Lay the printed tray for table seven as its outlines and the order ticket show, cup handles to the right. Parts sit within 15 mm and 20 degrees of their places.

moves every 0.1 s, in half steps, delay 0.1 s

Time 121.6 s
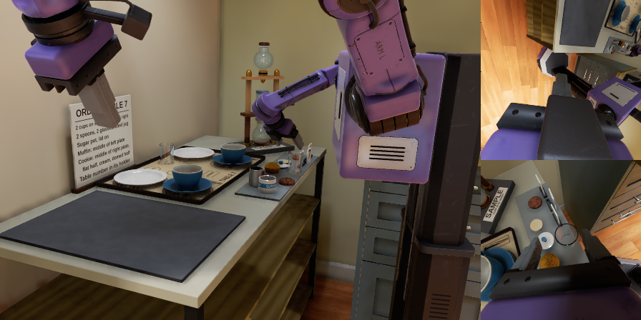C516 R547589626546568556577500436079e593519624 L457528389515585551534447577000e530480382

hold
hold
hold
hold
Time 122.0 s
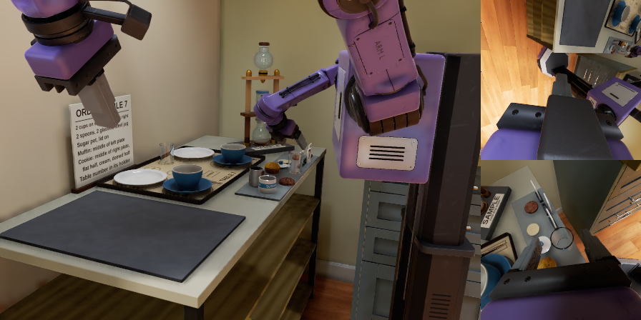C516 R549589625549567556575500434079e594518623 L457528389515585551534447577000e530480382

hold
R509528510
R516554520
R523576527
R523580527
R520568524
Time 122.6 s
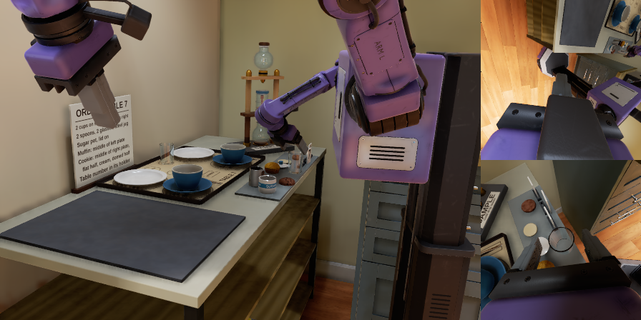C516 R552597628549567556575500434079e593520624 L457528389515585551534447577000e530480382

R515552517
R509530510
R505514504
hold
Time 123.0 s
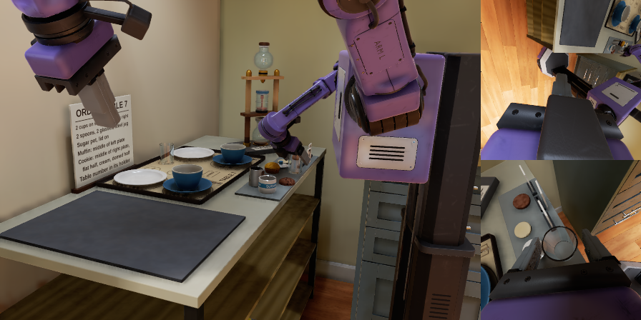C516 R554605631549567556575500434079e592521624 L457528389515585551534447577000e530480382

R500502500500500500473
R500500500
hold
hold
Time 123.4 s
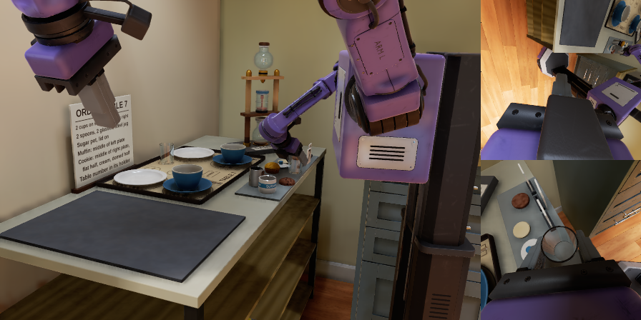C516 R554606631549567556575500434059e592522624 L457528389515585551534447577000e530480382

R500498500
R500484500500500500492
R500466500
R500442500
R500430500
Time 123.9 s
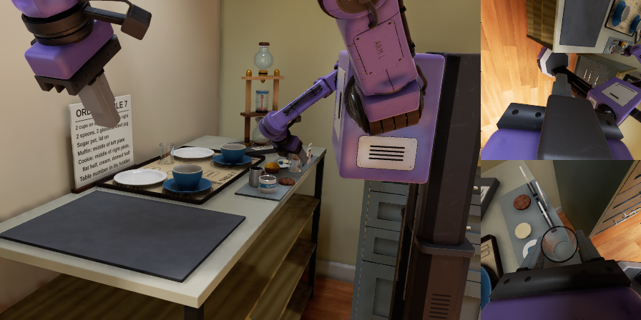C516 R554603631549567556575500434059e593521624 L457528389515585551534447577000e530480382

R500442500
hold
hold
hold
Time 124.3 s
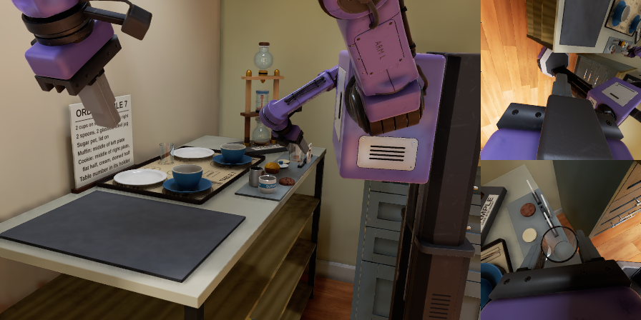C516 R554594631549567556575500434059e597517622 L457528389515585551534447577000e530480382

hold
hold
R500482500500494500490
R496464500500488500500e516478494
R478436502500476500500e521470491
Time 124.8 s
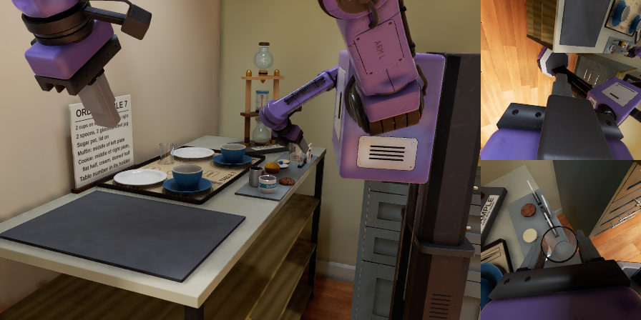C516 R554593631548567556576500435059e598516622 L457528389515585551534447577000e530480382

R455420503500466500500
R414432503500458500500
R378458506502454501500
R352488506502452501500
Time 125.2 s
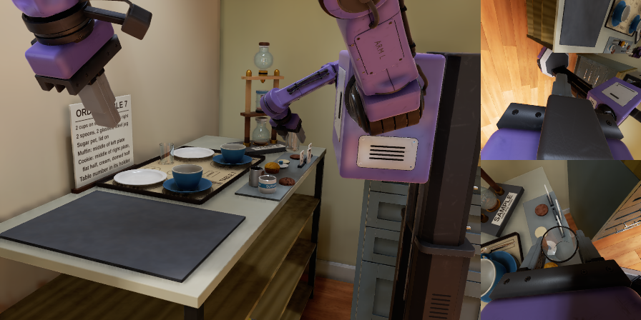C516 R546582631537567564587500450059e598515622 L457528389515585551535447577000e530480382

R339506507502450501500
R336514503500448500500
R337516501500448500500
R338514500500448500500
